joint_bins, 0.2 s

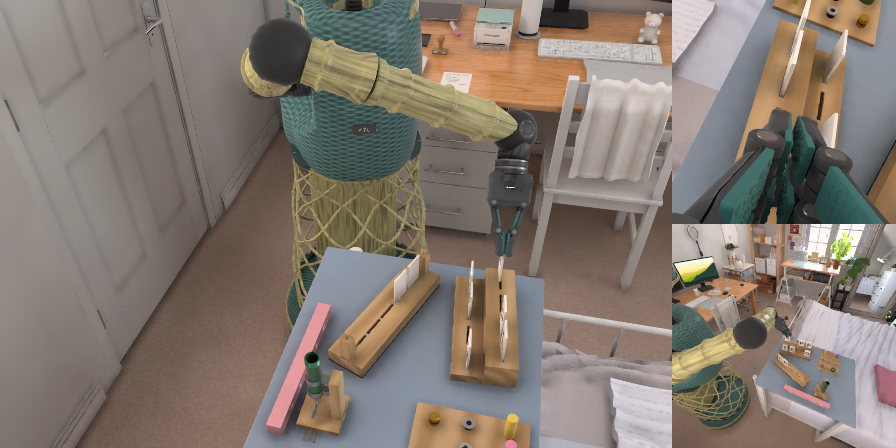R joints 121 -1 68 104 80 81 121, 684 213 994, 62 -19 -76, -29 -96 0, 3. Torso joints 565. Camera 1559 -167 1839, -76 4 -64, 10 99 -5

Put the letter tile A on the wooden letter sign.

134 137 129 130 135 134 129 0 128
